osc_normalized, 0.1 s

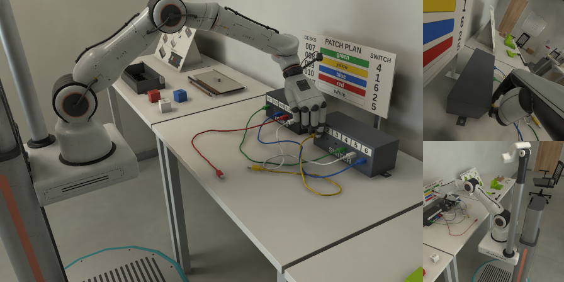R 752 -225 64, 12 -6 -99, -24 -97 2, 0, tips 16 53 175, 23 82 178, 10 64 89, -14 61 79, -31 59 72. Base. Camera -32 -1128 663, 36 81 -47, 89 -44 -7

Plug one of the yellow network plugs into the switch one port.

[0.000, 0.000, 0.000, 0.000, 0.000, 0.000, 1.00, 0.000, 0.000, 0.000, 0.000, 0.000, 0.000, 0.000, 0.000, 0.000, 0.000, 0.000, 0.000, 0.000, 0.000, 0.000, 0.000, 0.000, 0.000]
